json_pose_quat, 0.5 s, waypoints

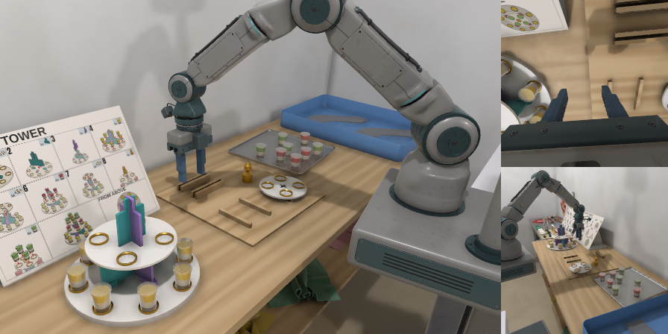R 602 154 139, -6 1 -100, -18 -98 0, 54. Camera 30 962 630, 41 -81 -43, -88 -47 6
{"arm": {"position": [0.602, 0.154, 0.139], "rotation": [0.001, -0.996, 0.088, 0.031], "gripper": 0.054}}

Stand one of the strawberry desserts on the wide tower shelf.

{"arm": {"position": [0.568, -0.054, 0.118], "rotation": [-0.001, -0.997, 0.079, 0.019]}}
